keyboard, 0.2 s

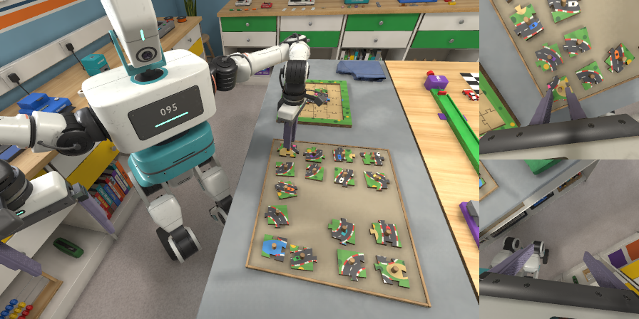R -367 433 209, 0 100 0, -81 0 -59, 128. L 131 573 641, 0 100 0, -50 0 -87, 32. Base. Camera 628, -6 71 70, 100 8 0

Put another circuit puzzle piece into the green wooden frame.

L> a1 f5 s1
